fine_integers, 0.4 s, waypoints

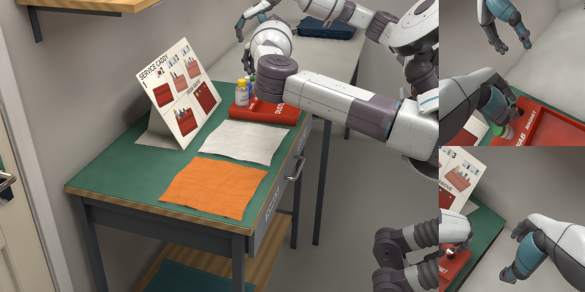R 784 -593 190, 0 0 -100, 100 5 0, 86, tips 22 4 154, 30 111 155, 6 111 154. L 739 -451 99, 7 -5 -100, -82 57 -9, 20, tips 21 -36 153, 30 -80 155, 6 -75 154. Base. Camera 329 1274 799, 27 -81 -51, -95 -30 -3
78393,-59335,18988,21637,22750,60,8625,2166,441,15353,2963,11094,15468,590,11118,15445,73850,-45080,9947,-14412,27465,-1194,2044,2139,-3635,15324,3007,-7954,15523,615,-7484,15428,0,0,0

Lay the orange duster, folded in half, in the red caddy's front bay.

77580,-51220,18855,21621,22754,47,8672,2165,409,15351,2963,11114,15466,590,11140,15448,73564,-37900,14599,-14886,27185,-1009,5302,2136,-1929,15317,3010,-9553,15450,612,-9510,15430,-6,3,0
